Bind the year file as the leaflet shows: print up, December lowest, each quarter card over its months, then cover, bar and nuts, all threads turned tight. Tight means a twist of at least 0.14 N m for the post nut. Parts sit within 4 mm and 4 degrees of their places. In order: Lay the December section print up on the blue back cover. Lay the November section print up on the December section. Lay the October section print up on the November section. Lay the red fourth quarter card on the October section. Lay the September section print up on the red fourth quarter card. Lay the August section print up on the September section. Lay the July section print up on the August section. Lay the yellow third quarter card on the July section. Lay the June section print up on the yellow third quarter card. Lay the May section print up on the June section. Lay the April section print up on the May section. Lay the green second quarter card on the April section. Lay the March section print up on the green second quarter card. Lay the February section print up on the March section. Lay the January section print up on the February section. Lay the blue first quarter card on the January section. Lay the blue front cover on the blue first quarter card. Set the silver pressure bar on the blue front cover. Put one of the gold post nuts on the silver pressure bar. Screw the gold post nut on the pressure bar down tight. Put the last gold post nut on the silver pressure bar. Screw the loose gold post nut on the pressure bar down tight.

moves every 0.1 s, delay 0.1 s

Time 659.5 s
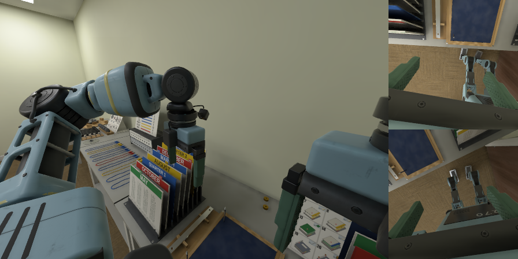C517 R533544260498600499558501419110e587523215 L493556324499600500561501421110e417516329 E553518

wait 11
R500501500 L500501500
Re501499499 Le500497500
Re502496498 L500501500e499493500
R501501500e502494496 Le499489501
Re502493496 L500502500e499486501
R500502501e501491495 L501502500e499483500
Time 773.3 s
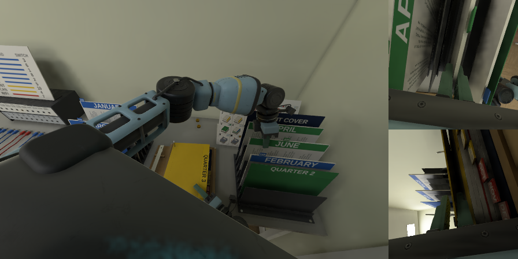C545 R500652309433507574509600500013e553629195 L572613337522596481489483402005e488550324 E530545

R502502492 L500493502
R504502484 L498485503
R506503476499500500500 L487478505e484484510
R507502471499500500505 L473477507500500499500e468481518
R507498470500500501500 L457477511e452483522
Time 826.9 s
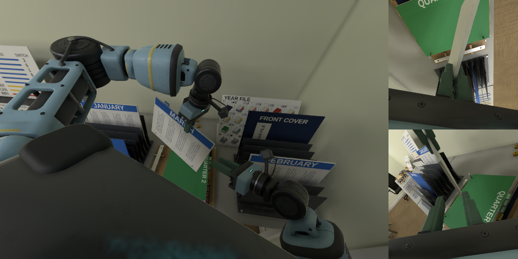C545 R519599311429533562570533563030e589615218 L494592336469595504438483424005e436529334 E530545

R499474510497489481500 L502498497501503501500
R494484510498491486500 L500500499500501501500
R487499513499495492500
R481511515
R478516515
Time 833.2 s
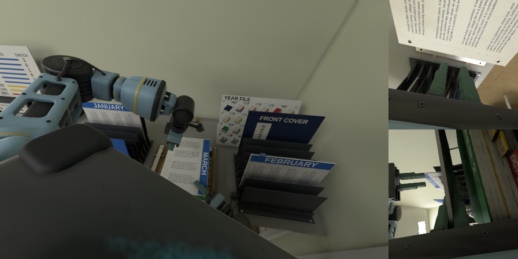C545 R501644309432499573500600501005e552629195 L473620340469595504489500401021e420541333 E530545

R500508500500500499500e499500502 L514495497498500497500
R500509500500500497500e498500500 L526492494497500495500
R500508500500500495500e497500500 L538488492497500493500
R500505500500500495500e498500500 L545485490496499491500
R500503500501500497500 L547484490495499491500
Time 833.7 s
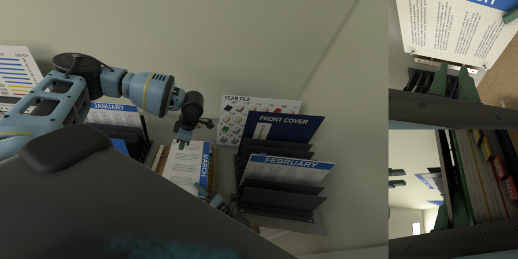C545 R501648310433505574507600499005e553629195 L490615337480598499489496401021e428539335 E530545

L549483489495499491500
L549483489495499491500
L548484490495499491500
L549484490495499490500e528497501
L549483490495499490500e529496500
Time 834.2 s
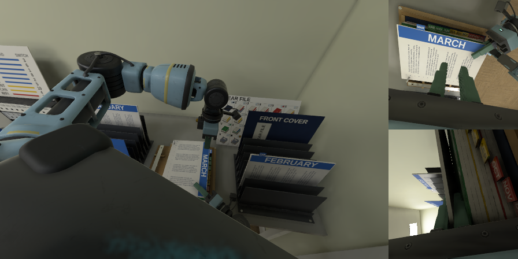C545 R500649310433506574507600499005e552629195 L516606332497599489490489401021e443538336 E530545

L549482490496500491500e529498499
L549484489496500491500e530500497
L549485490496499491500e531501496
L549488491496499493500e535502494
L550494491497499495500e539504492
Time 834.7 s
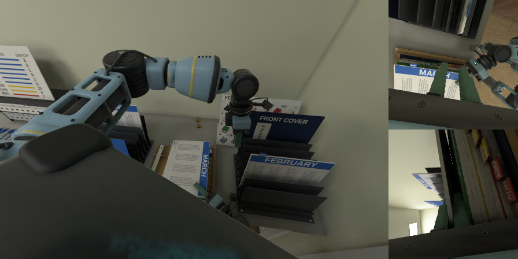C545 R501649310433506574507600499005e552629195 L544598327512598482489483402021e461538334 E530545

L551497492499500496500e543503488
L549500492
L542506492
L532512493
L518514496
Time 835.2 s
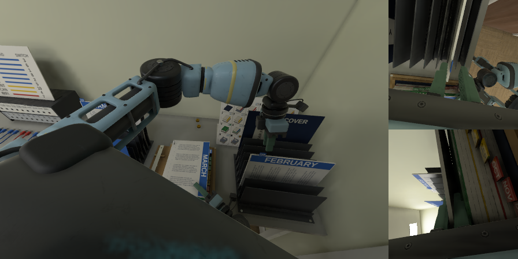C545 R500649310433506574507600499005e552629195 L567600323515597481488482402021e483542326 E530545

L507512498
L501508499
hold
hold
hold
R500499500501500500510 L501508499
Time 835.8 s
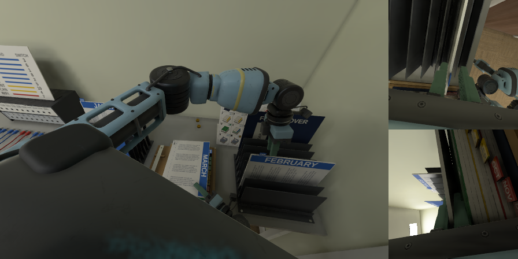C545 R501649310433506574508600499005e552629195 L569603322515597481488483402021e485544325 E530545

R500499500501500500509 L503516497
L504525495499500500500e506511497
L505528495
L504525495
L503519496500500500479
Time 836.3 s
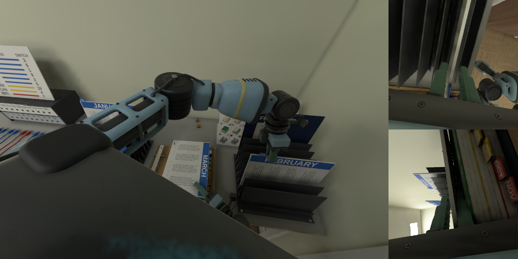C545 R500648310432505574507600500013e552629195 L571614320515597481488482402021e488550324 E530545

L502510498
hold
hold
R501503498 L500499500
R502503492 L500493501
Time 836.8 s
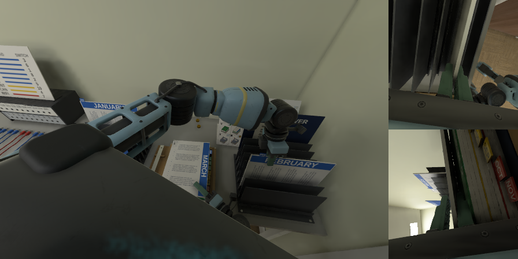C545 R500648310432505574507600500013e552629195 L572618320515597481488483402005e489552323 E530545

R504502484 L498485503
R506503476499499499500 L488476505
R507503471499499499504 L475473507
R507500470 L460470511500500499500e457479522
R507496471500500501514 L448471513e447478522
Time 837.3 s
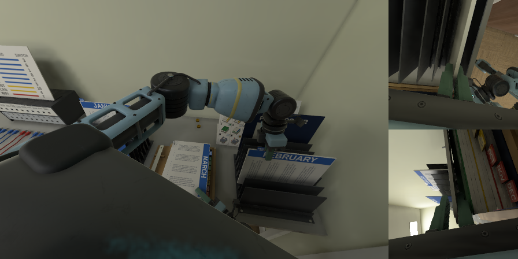C545 R503647300432505573508600500016e555629184 L564608322515597481488483402005e477545329 E530545

R507482478503499500500 L443474513e441482519
R507472485505499496500 L441478511500500500500e441487514
R508469495509498489500 L439485510e439492509
R510473503514497483500 L439491510e438495504
R510476507516497480500 L438496510e437498500
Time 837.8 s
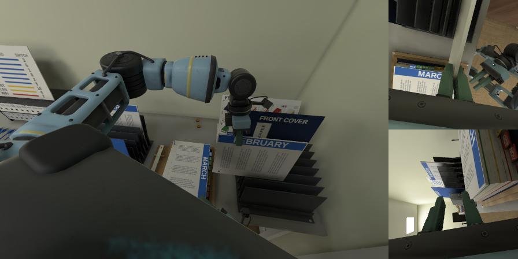C545 R507636293431505572519598511030e564627179 L533597328515597481488483402005e445538336 E530545

R510477507515498479500 L436500510e437501496
R511476507515498479500 L437499509500500500500e437502490
R511476506516497479500 L438498509500501500500e441503486
R511476506516497479500 L445495513501506502500e455500486
R511477507515497479500 L454493518502512505500e471497489
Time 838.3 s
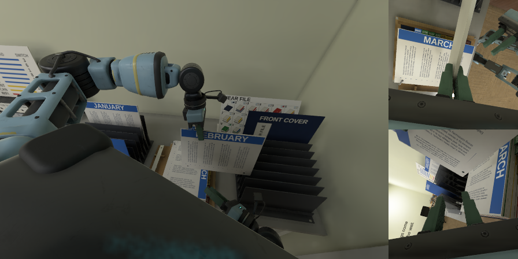C545 R513623296431512571553575539030e574626183 L499596332515597481487483402005e414539331 E530545

R511471511514496478500 L467485523504518507500
R510470513511494478500 L476484526505521509500
R508466517507491478500 L482483527505523510500
R507461521503488477500 L483481527505524510500
R505459524499487477500 L484482525504522509500
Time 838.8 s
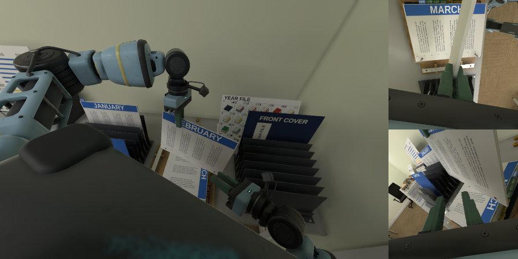C545 R518606303430526566570539559030e585621205 L483588344492599486455484412005e415534331 E530545

R504459525497487479500 L485485523504519507500
R501465523497488482500 L490489516503514505500
R496475521497490485500 L494493509502508503500
R488493518498494491500 L498497504
R481508517 L499498501500501500500
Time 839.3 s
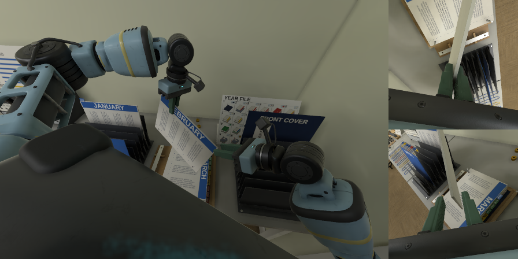C545 R518589316431553550566518573030e591603236 L477582353479598495435483426005e416532331 E530545

R477517516
R478517515 L500499500499500500500
R482514512
R486511509500500500470
R492506505
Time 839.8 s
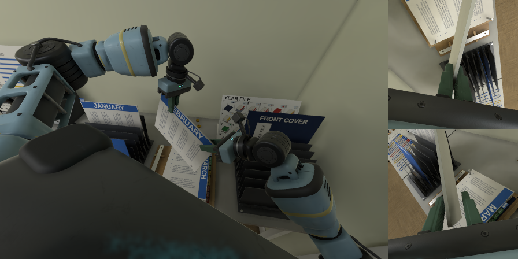C545 R507597323431554549565517574030e583604241 L477582353479598495435482426005e417532331 E530545

hold
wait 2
R501500500
hold
hold
L500500499500501500516
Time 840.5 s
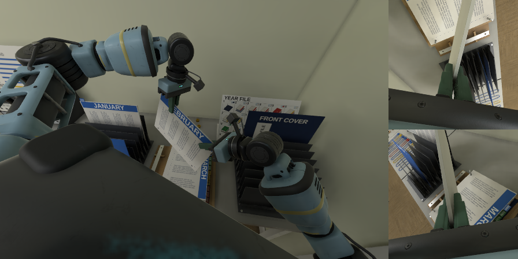C545 R506598324431554549565517574005e582604241 L477582353479598495435483426005e417532331 E530545

hold
hold
hold
R499501499 L500496500
R499506498 L502489501
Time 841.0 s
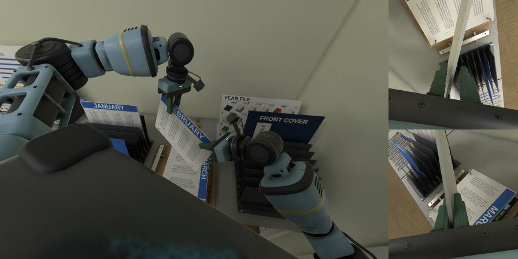C545 R506598324432555548566517573005e582604241 L477582353479598495435482426021e417532331 E530545

R499510498 L505480501
R499512498 L506473501e507484499
R499512497500501503500 L504477499501498501500e506479497
R499511496498502506500 L500492496503494501500e501486497
R499511495495504510500 L497509493504490501500e496497498
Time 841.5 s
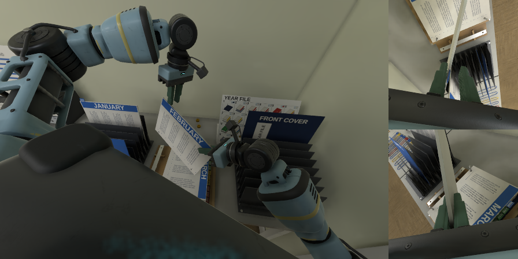C545 R505605323430553549566521572005e581608237 L479572353479598496438484423021e419525330 E530545

R498512493492507515500 L493521491505488502500
R497511493491509519500 L492524491505487502500
R497513492490509521500 L492527490505486502500
R497514492490509521500 L492527489505486502500
R498513492490509521500 L492526490505487502500
